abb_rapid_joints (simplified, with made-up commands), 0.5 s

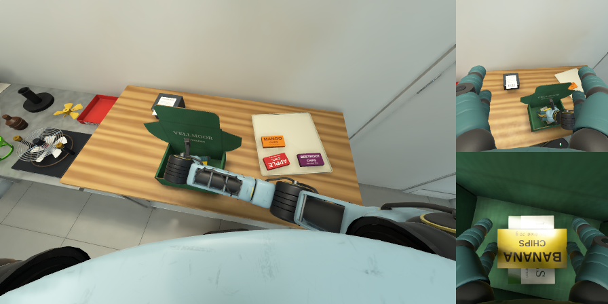R joints 27 -7 -69 82 -6 -89 162, 421 104 41, 50 -3 -87, -6 -100 1, 99, tips 19 -58 131, 19 57 131, -19 56 132, -19 -56 132. L joints 27 59 45 130 101 -99 108, 367 322 562, 79 -47 -39, -46 -88 13, 112, tips 19 66 131, 19 -66 131, -19 -66 131, -19 66 131. Torso joints 824. Base. Head -5 60. Camera 119 -3 647, 49 -5 -87, -9 -100 0
T_ROB_R: MoveAbsJ [26.9,-7.4,-69.3,81.7,-6.0,-89.3,162.4], v10, fine, tool0;
T_ROB_R: g_MoveTo 98.6;
T_ROB_R: Set_thumb [18.6,-57.7,131.0];
T_ROB_R: Set_index [18.6,57.1,131.2];
T_ROB_R: Set_middle [-18.6,55.8,131.7];
T_ROB_R: Set_ring [-18.6,-55.7,131.7];
T_ROB_L: MoveAbsJ [27.2,59.4,45.3,130.0,100.9,-98.5,108.4], v10, fine, tool0;
T_ROB_L: g_MoveTo 111.7;
T_ROB_L: Set_thumb [18.6,66.1,131.0];
T_ROB_L: Set_index [18.6,-66.1,131.0];
T_ROB_L: Set_middle [-18.6,-66.0,131.1];
T_ROB_L: Set_ring [-18.6,66.1,131.0];
Set_torso [824.1];
Set_base [0.0,0.0,0.0];
Set_head [-5.2,60.3];

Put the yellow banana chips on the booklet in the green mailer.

T_ROB_R: MoveAbsJ [26.8,-7.3,-69.3,81.3,-6.0,-88.6,162.4], v10, fine, tool0;
T_ROB_R: g_MoveTo 110.0;
T_ROB_R: Set_thumb [18.6,-63.2,131.0];
T_ROB_R: Set_index [18.6,63.4,131.2];
T_ROB_R: Set_middle [-18.6,62.4,131.5];
T_ROB_R: Set_ring [-18.6,-62.4,131.5];
T_ROB_L: Set_index [18.6,-66.2,131.0];
T_ROB_L: Set_middle [-18.6,-66.2,131.0];
T_ROB_L: Set_ring [-18.6,66.2,131.0];
Set_base [-0.1,-0.1,0.0];
